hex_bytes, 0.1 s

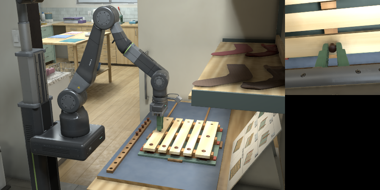R 70 610 1418, 0 100 0, -30 0 -95, 15. Base. Camera 685, -1 30 95, 100 2 0

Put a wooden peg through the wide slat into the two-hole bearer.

8027FE816800800800FFF800800800
